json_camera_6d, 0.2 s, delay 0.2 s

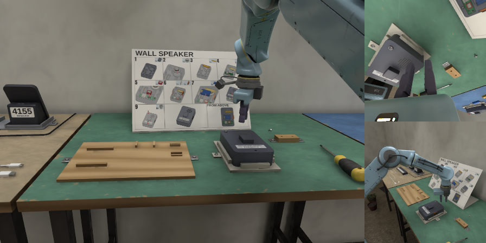R 189 -17 724, -2 94 34, 45 -29 84, 23. Base. Camera 1091, 3 -95 -31
{"arm": {"position": [0.189, -0.017, 0.724], "rotation": [-0.893, -0.169, 0.417, 0.449, -0.291, 0.844], "gripper": 0.023}, "base": [0.000, 0.000, 0.000]}

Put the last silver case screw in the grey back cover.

{"arm": {"position": [0.213, -0.016, 0.744], "rotation": [-0.963, 0.070, -0.260, -0.268, -0.334, 0.904], "gripper": 0.023}, "base": [0.000, 0.000, 0.000]}
